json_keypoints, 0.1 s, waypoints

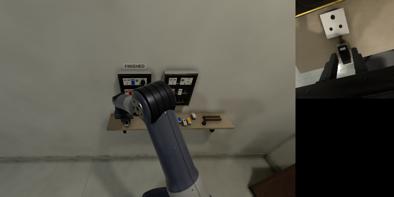R 527 287 842, 17 -1 -99, -1 -100 1, 31. Base. Camera 26 153 1459, 77 -1 -64, -2 -100 0
{"arm": {"points": [507.3, 288.0, 959.9, 527.6, 312.0, 841.4, 527.2, 261.0, 841.9]}, "base": [0.0, 0.0, 0.000]}

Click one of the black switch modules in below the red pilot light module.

{"arm": {"points": [505.7, 287.7, 957.5, 527.4, 312.1, 839.3, 527.0, 261.1, 839.7]}, "base": [0.0, -0.2, 0.000]}
